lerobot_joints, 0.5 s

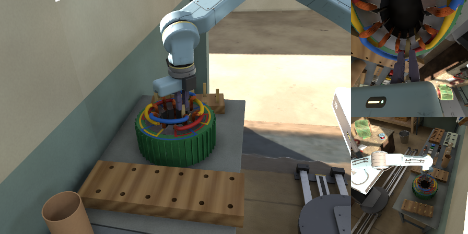R joints 3 55 46 75 -63 78 -111, 639 215 167, 1 -1 -100, -70 -71 0, 10. Torso joints 536. Base. Camera 471 864 561, 24 -80 -55, -97 -24 -8
{"j1.pos": 3.0, "j2.pos": 54.5, "j3.pos": 46.0, "j4.pos": 75.3, "j5.pos": -62.7, "j6.pos": 78.3, "j7.pos": -110.6, "grip.pos": 13, "t1.pos": 536.0, "forward.pos": 0.0, "left.pos": 0.0, "turn_left.pos": 0.0}

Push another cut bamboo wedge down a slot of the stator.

{"j1.pos": 3.3, "j2.pos": 58.1, "j3.pos": 46.1, "j4.pos": 76.8, "j5.pos": -64.8, "j6.pos": 74.2, "j7.pos": -107.0, "grip.pos": 0, "t1.pos": 536.1, "forward.pos": 0.0, "left.pos": 0.1, "turn_left.pos": 0.0}
